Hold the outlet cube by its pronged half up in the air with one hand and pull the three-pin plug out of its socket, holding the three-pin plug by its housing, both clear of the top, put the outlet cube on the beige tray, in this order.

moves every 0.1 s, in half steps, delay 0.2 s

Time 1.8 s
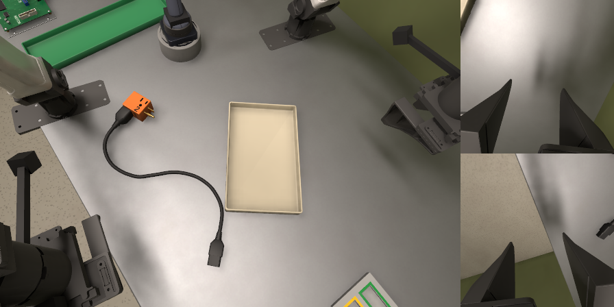C568 R453618257500600500591500541075 L588619318500600500591500541075

hold
L491500502
L479500503500498500500
L457500507502494502500
L433498508502490502500
L406496510503486503500
L384494513503484503500
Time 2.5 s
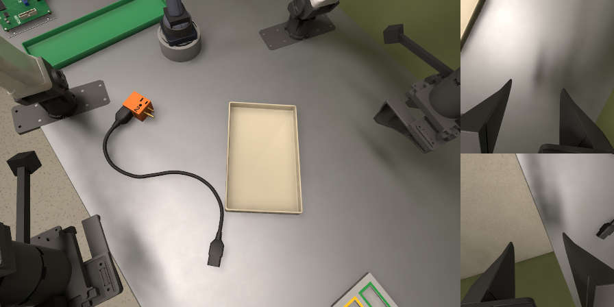C568 R453618257500600500591500541075 L583619318499600500590501543075

L371494516503484503500
L365494519505484503500
L365498519505484503500
L365502515505482503500
L368508514505482505500
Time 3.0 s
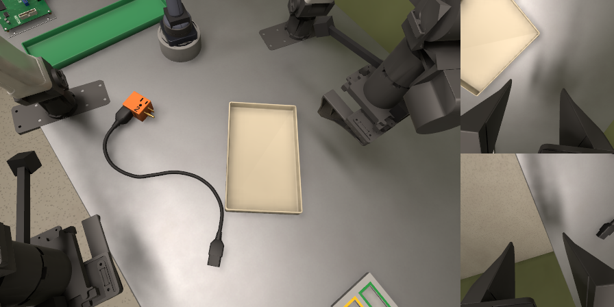C568 R453618257500600500591500541075 L554618322496600503584502554075

L373512511505482505500
L374514513503484503500
L372516514503484503500
L371518516505482503500
L372522514505482503500
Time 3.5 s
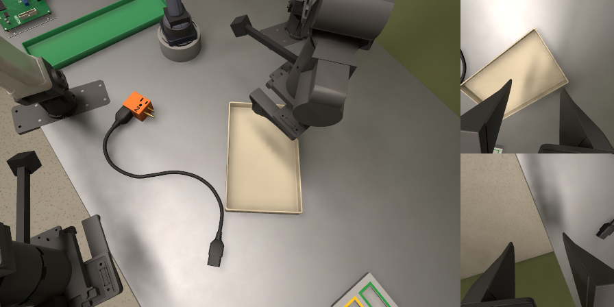C568 R453618257500600500591500541075 L524620324492600506576502565075

L372526514505482503500
L370528514505484503500
L368528514505484503500
L368526514505482503497
L378522514505484503500
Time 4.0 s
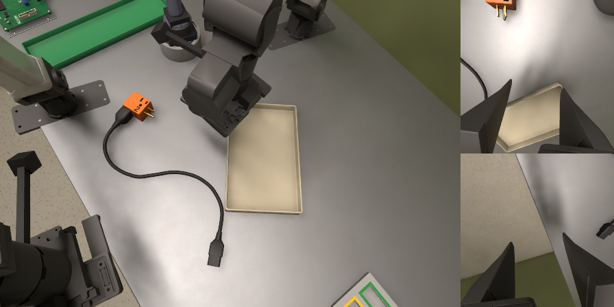C568 R453618257500600500591500541075 L493625328488599508566502575075

L390518514503486503500
L413516511503490503500
L437512506502492502500
L460508503
hold
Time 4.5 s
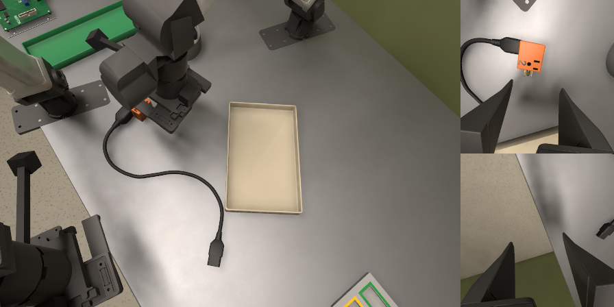C568 R453618257500600500591500541075 L468630330485598510557501582072

hold
hold
L494510499502500502495
L493520496503500505488
L490534498503500507500
L490542498501500506496
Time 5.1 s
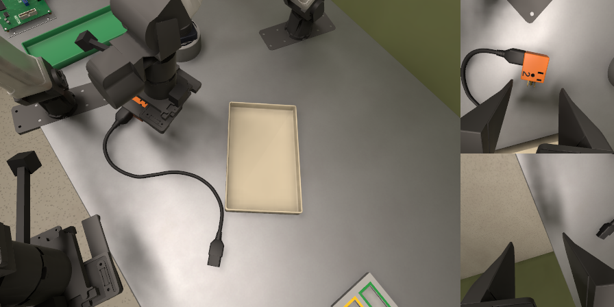C568 R453618257500600500591500541075 L464631331484598510556501583072

L490546500
L492542500
L494532501502500500500
L494524501
hold
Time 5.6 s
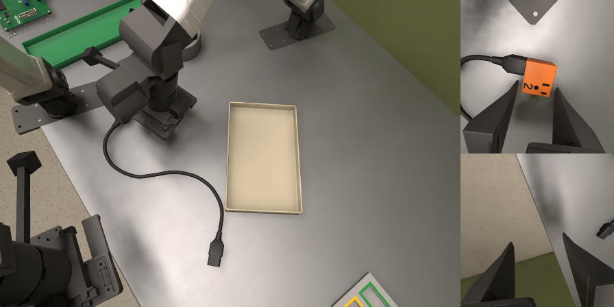C568 R453618257500600500591500541075 L462640330481598510556502583056

L498506500500500500497
L500502500500500500497
L500502500500500500460
L500502502500500500460
L500502502500500500490
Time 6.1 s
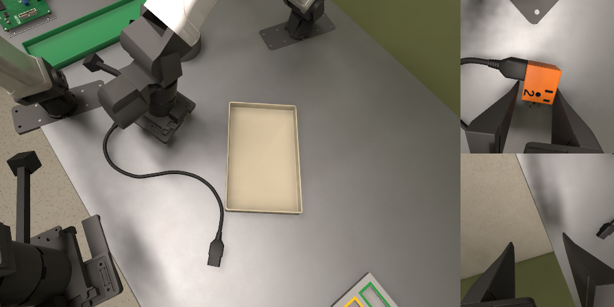C568 R453618257500600500591500541075 L461643330481598511556502583053

L500502500500500500490
L500502500502500500490
hold
L498502502500500500500
hold
L500502500
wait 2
R502496517505506495500 L500492502
R504490536511512488495 L502480502502500500500
R508484557518520482500 L504468501505498505500
R511480572524524475497 L504460501510496512500
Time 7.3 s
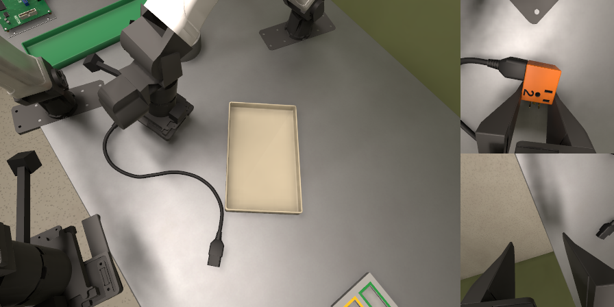C568 R453618257501600501592498540075 L461643330481598511556502583039

R513480587529530470500 L509458498518492522500
R516480596534532467496 L516458493522490530500
R515484600534534467500 L520460494528488533500
R514484602534534467497 L520460492529488535500
R512488601534534467500 L521462490531486536500
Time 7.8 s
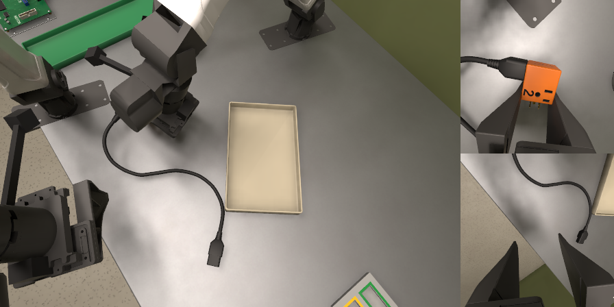C568 R455614275524595519595473518063 L464635330470593520552499585039

R510492601534534467496 L523462489531486538500
R511496597534534467500 L523460489531486538500
R512498593534532467497 L523460489531486536500
R514502585532530468500 L521460490529486533500
R512504576529528472500 L520466492526488530500
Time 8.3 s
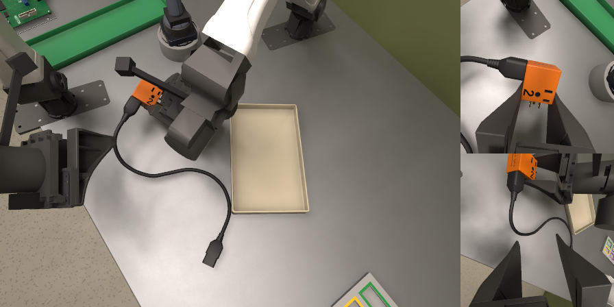C568 R458612298555577532583448481056 L470627328443574536544491589039

R507504559521522478500 L516472493521490525500
R503504542514514485500 L509480496515494518500
R501502523508508492500 L505488497508496510500
hold
R502500502
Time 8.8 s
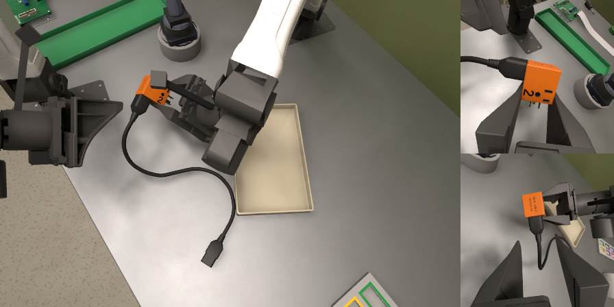C568 R460613314576557532565439454053 L474620326426553542539483590039

hold
hold
R508504502498500500497
R518510504498502498493
R530516505498504498500
R538520506498504498496
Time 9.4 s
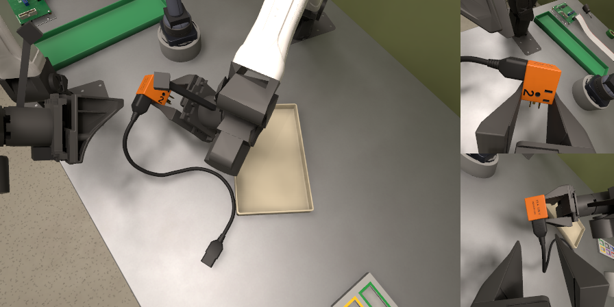C568 R461613316577556532564439453053 L474620326425552542539483590039

R539522509
R537522510498502500500
R529518508
R519514506
R512510503
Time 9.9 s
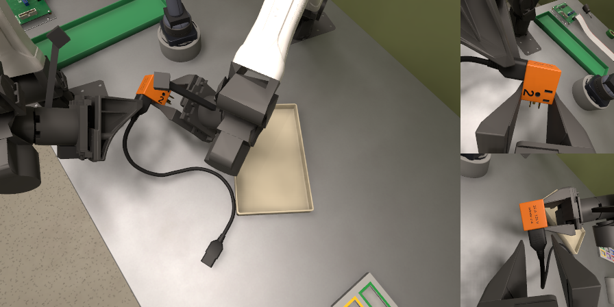C568 R468618317578555529562438453042 L474620326425552542539483590039

hold
hold
R500500500500500500460
R500500500500500500460
R500502500500500500462
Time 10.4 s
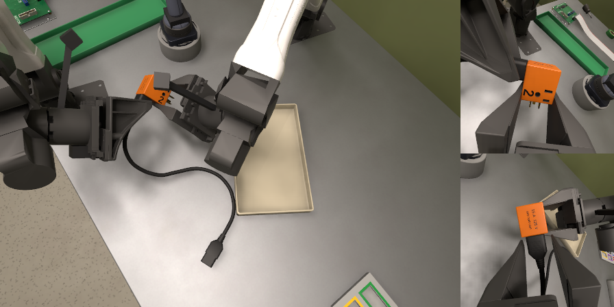C568 R471620318578555529562437453042 L474620326425552542539483590039

hold
hold
hold
R499514479488502506500 L504490517508504502500
R497526460477504511500 L508484537512506501500
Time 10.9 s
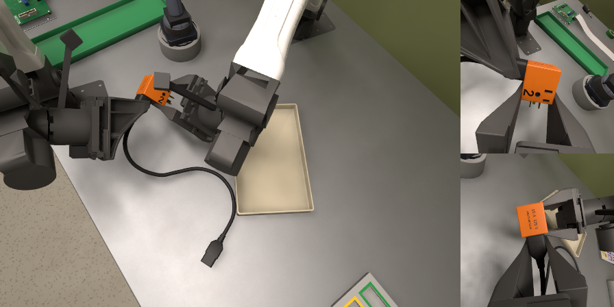C568 R471620318578555529562437453024 L474620326425552542539483590039

R494536445466506515500 L512480548516510502500
R492542435458508515500 L514478558518514502500
R493544431455508517500 L514476565513518505500
R495546429453508516500 L516476567511520507500
R496548425457510519500 L518476567515520505500
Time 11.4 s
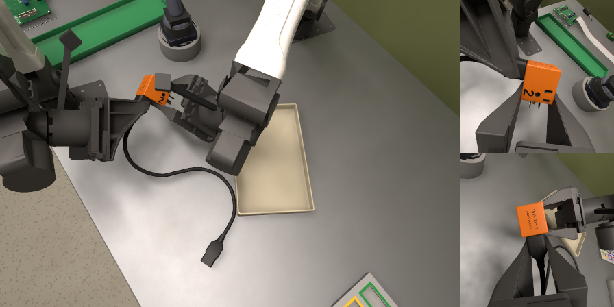C568 R471620316578556528562437453024 L474619327425551543539482590039

R496550419456514523500 L520476568520518500500
R494556408445514525500 L521474572532514495500
R492562398433510526500 L523472579541514493500
R494560398427508523500 L523472581
R494558400428506519500 L523470581531518497500
